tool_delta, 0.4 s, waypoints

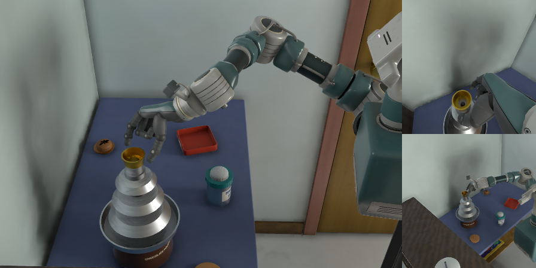R -138 711 832, -42 81 -42, -70 1 71, 43, tips 14 7 124, 15 87 126, 7 43 68, -10 42 59, -22 41 53. Base. Camera 1051, 0 63 78, 100 0 0

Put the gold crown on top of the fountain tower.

R479501434500500500504t500498500i500501500m500501506r500499506l500499505 B500500500
